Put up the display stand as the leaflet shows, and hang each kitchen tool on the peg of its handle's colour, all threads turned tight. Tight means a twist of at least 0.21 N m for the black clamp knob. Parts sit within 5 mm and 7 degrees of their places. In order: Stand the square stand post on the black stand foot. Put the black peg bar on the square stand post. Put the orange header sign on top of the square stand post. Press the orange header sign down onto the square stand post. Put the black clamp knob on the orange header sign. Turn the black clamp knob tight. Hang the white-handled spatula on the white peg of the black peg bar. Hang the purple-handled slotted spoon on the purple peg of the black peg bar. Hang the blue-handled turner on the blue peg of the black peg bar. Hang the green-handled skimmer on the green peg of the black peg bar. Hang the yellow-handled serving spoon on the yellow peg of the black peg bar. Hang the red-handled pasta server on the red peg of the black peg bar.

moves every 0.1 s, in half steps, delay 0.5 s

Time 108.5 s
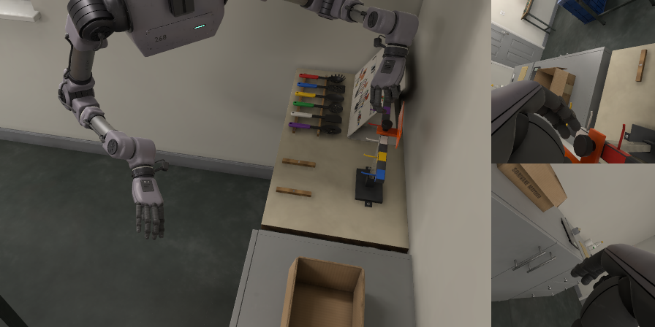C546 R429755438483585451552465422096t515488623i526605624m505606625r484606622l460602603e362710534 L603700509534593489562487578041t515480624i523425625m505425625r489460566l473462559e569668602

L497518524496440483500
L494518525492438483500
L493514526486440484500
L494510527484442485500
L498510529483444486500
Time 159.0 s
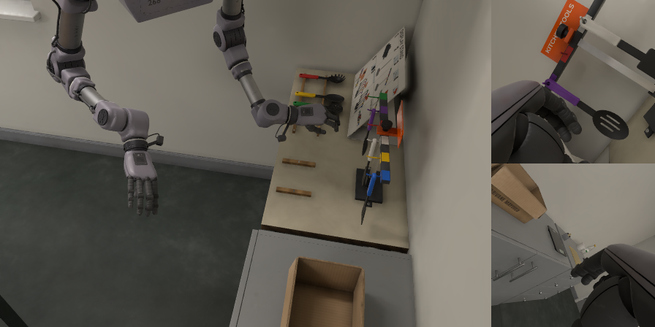C546 R429728438483585451552465422096t515488623i526605624m505606625r484606622l460602603e362683534 L569749538560576524420560511032t515476624i523429625m505430625r489460566l473463560e482690593

L491520596466448512500
L491520599467448510500
L491520596470448509500
L489520595472448511500
L490518591474450512500
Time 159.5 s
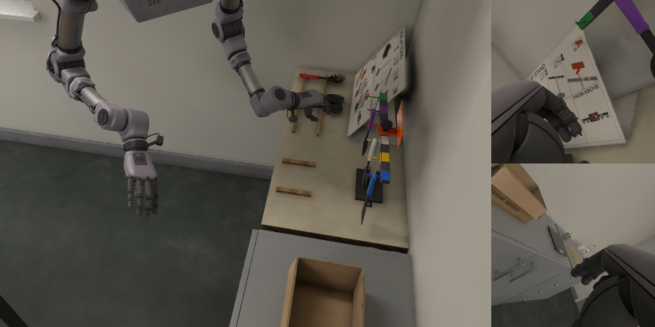C546 R429728438483585451552465422096t515488623i526605624m505606625r484606622l460602603e362683534 L565755564540590518422544455032t515476624i523429625m505430625r489460566l473463560e482687604

L490516586478452512500
L492512568484460511500
L492510554487468509500
L495506535492478505500
L498502518496488502500
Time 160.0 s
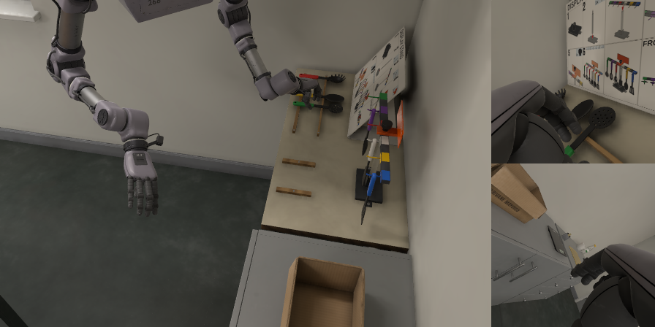C546 R429728438483585451552465422096t515488623i526605624m505606625r484606622l460602603e362683534 L560762593523597503456514411032t515476624i523429625m505430625r489460566l473463560e489679620

L498500506
hold
hold
hold
L503510499
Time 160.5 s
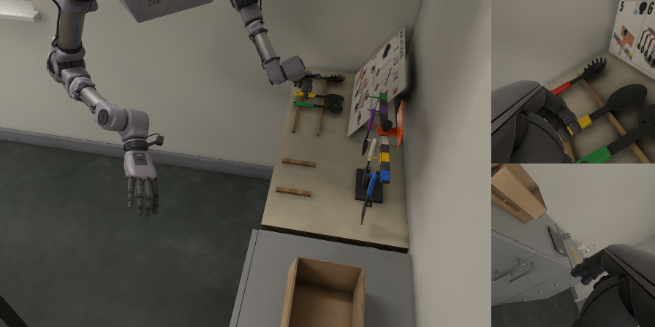C546 R429728438483585451552465422096t515488623i526605624m505606625r484606622l460602603e362683534 L558764605517598498479502402032t515476624i523429625m505430625r489460566l473463560e497673629

L504522498
L505538496
L508548495
L507548497
L507538500i500501500m500501500
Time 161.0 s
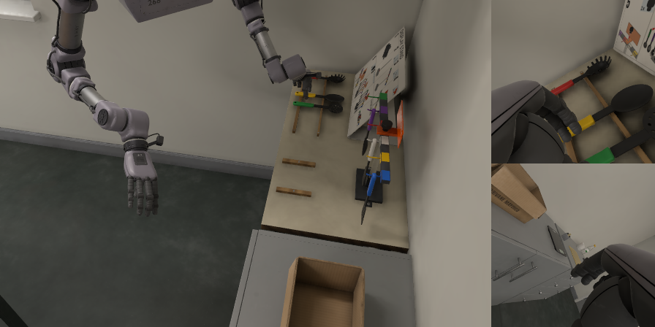C546 R429728438483585451552465422096t515488623i526605624m505606625r484606622l460602603e362683534 L558765606517599498480502402032t515476624i523429625m505430625r489460566l473463560e497673629

L504524500t500497500
L503512499t501484497i499508499m500507498r500500498l500499498
L500506500t500499500i500502500m500502500r500500501l500499500
L500502500t500492498i500505499m500505499r500500499l500500499
Lt499507502i500498501m500498502r500500501l500500501
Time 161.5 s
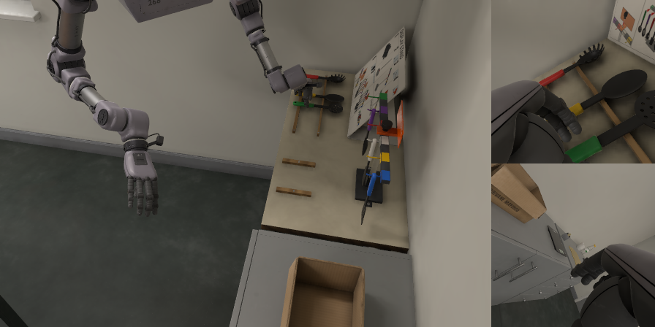C546 R429728438483585451552465422096t515488623i526605624m505606625r484606622l460602603e362683534 L560777605517599498480502402032t515476624i523430625m505430625r489460566l473463560e497679621

Lt499504502i500500501m500500501
Lt500501502i500503501m500502501
Lt500496500i499506500m500505500
Lt500493500i499507500m500505500
Lt500494500i499507500m500506500
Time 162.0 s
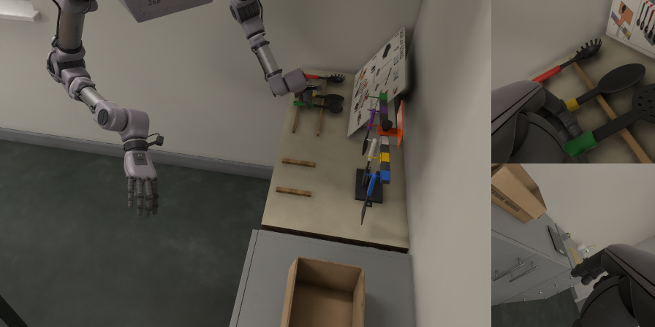C546 R429728438483585451552465422096t515488623i526605624m505606625r484606622l460602603e362683534 L560778605517599498480502402019t515468623i522435625m505435624r489460565l473462559e497680619

Lt500499500i500501500m500506500
Lt501490497i500506498m500504498
Lt503474489i499513494m500510494r500500498l500500498
Lt505461480i498520491m500516490r500500497
Lt506459478i498522490m500518490l500500497
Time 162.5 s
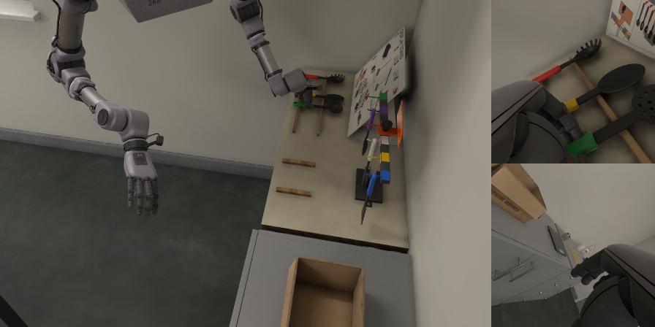C546 R429728438483585451552465422096t515488623i526605624m505606625r484606622l460602603e362683534 L560778605517599498480502402015t515469625i522439626m505438626r489460566l473462560e497680619

Lt506461479i498523490m500519490r500500497
Lr500500497l500500498
Ll500500498
Lr500500497l500500498
hold
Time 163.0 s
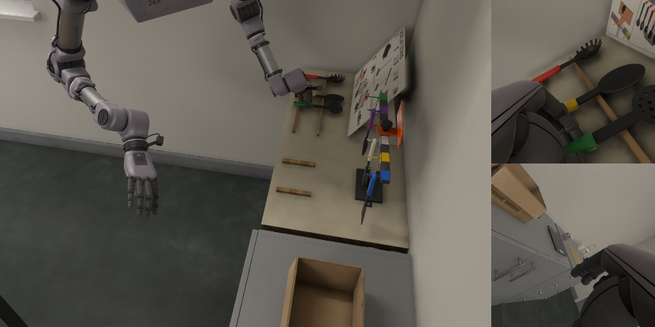C546 R429728438483585451552465422096t515488623i526605624m505606625r484606622l460602603e362683534 L560778605517599498480502402012t514466624i522440626m505440625r489460563l473462557e497680619

Lr500499497l500499498
L500494500
L500486500
L501474498502504501500r500499499l500499498
L503464495504508500500
L508460488509516496500
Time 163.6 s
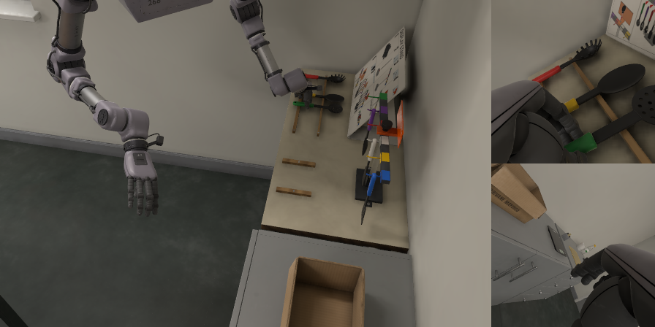C546 R429728438483585451552465422096t515488623i526605624m505606625r484606622l460602603e362683534 L560778605517599498480502402012t514466624i522440626m505440625r489460559l473462554e497680619

L513462480514526493500
L518468471521538490500
L522474466526546488500
L523474460531550489500
L521474459534550488500
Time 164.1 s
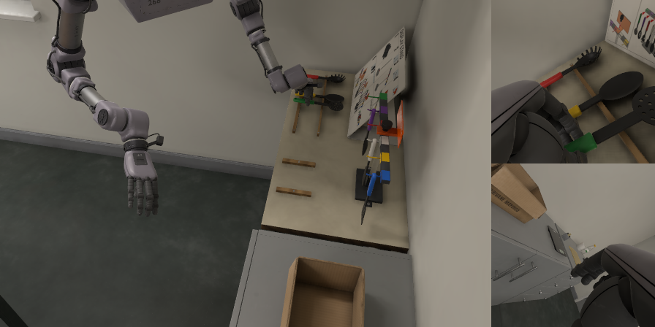C546 R429728438483585451552465422096t515488623i526605624m505606625r484606622l460602603e362683534 L561771604517599500476504403012t514466624i522440626m505440625r488458556l472460551e496678623

L521476459534548488500
L521476459534548488500
L520476461534548488500
L520478461535548489500
L520478461535548489500
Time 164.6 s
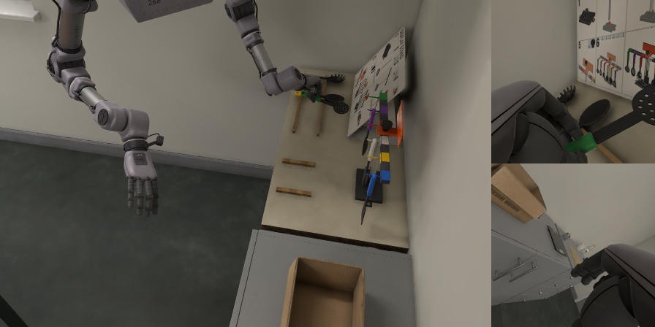C546 R429728438483585451552465422096t515488623i526605624m505606625r484606622l460602603e362683534 L567763596529595514442529424011t514466624i522440626m505440625r488458556l472460551e491680619

L520478461535546489500
L519478462536546488500
L519480460536546488500
L518480461536546488500
L519480462536546488500
